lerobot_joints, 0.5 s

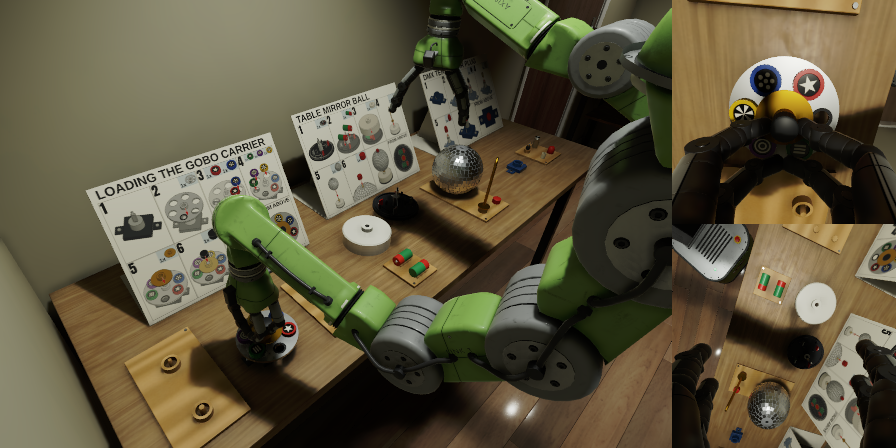R joints -22 68 33 11 122 147 98, 648 38 369, 0 2 -100, 70 71 1, 126, tips 18 -74 147, 18 74 147, -18 74 147, -18 -74 147. L joints 37 11 24 76 122 145 110, 448 474 75, 0 0 -100, -91 -42 0, 19, tips 19 17 146, 18 -18 146, -18 -6 142, -18 6 142. Torso joints 796. Base. Camera -61 517 699, 74 -29 -61, -35 -94 2
{"right_j1.pos": -22.1, "right_j2.pos": 68.0, "right_j3.pos": 33.5, "right_j4.pos": 11.3, "right_j5.pos": 121.8, "right_j6.pos": 146.9, "right_j7.pos": 97.7, "right_grip.pos": 100, "right_thumb_x.pos": 18.4, "right_thumb_y.pos": -73.8, "right_thumb_z.pos": 146.7, "right_index_x.pos": 18.4, "right_index_y.pos": 73.7, "right_index_z.pos": 146.7, "right_middle_x.pos": -18.4, "right_middle_y.pos": 73.7, "right_middle_z.pos": 146.7, "right_ring_x.pos": -18.4, "right_ring_y.pos": -73.6, "right_ring_z.pos": 146.7, "left_j1.pos": 37.1, "left_j2.pos": 11.4, "left_j3.pos": 23.9, "left_j4.pos": 76.0, "left_j5.pos": 122.4, "left_j6.pos": 144.9, "left_j7.pos": 110.0, "left_grip.pos": 15, "left_thumb_x.pos": 18.6, "left_thumb_y.pos": 17.5, "left_thumb_z.pos": 146.1, "left_index_x.pos": 18.4, "left_index_y.pos": -17.6, "left_index_z.pos": 146.0, "left_middle_x.pos": -18.4, "left_middle_y.pos": -6.4, "left_middle_z.pos": 141.8, "left_ring_x.pos": -18.4, "left_ring_y.pos": 6.2, "left_ring_z.pos": 141.6, "t1.pos": 795.9, "forward.pos": 0.0, "left.pos": 0.0, "turn_left.pos": 0.0}

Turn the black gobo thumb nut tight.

{"right_j1.pos": -22.1, "right_j2.pos": 68.1, "right_j3.pos": 33.2, "right_j4.pos": 11.4, "right_j5.pos": 121.8, "right_j6.pos": 146.8, "right_j7.pos": 97.7, "right_grip.pos": 100, "right_thumb_x.pos": 18.4, "right_thumb_y.pos": -73.8, "right_thumb_z.pos": 146.7, "right_index_x.pos": 18.4, "right_index_y.pos": 73.6, "right_index_z.pos": 146.7, "right_middle_x.pos": -18.4, "right_middle_y.pos": 73.6, "right_middle_z.pos": 146.7, "right_ring_x.pos": -18.4, "right_ring_y.pos": -73.6, "right_ring_z.pos": 146.7, "left_j1.pos": 35.3, "left_j2.pos": 11.1, "left_j3.pos": 30.8, "left_j4.pos": 66.6, "left_j5.pos": 126.8, "left_j6.pos": 139.2, "left_j7.pos": 48.6, "left_grip.pos": 3, "left_thumb_x.pos": 18.3, "left_thumb_y.pos": 7.4, "left_thumb_z.pos": 142.4, "left_index_x.pos": 18.4, "left_index_y.pos": -4.2, "left_index_z.pos": 141.0, "left_middle_x.pos": -18.4, "left_middle_y.pos": -6.1, "left_middle_z.pos": 141.1, "left_ring_x.pos": -18.4, "left_ring_y.pos": 4.7, "left_ring_z.pos": 141.5, "t1.pos": 796.0, "forward.pos": 0.0, "left.pos": 0.0, "turn_left.pos": 0.0}
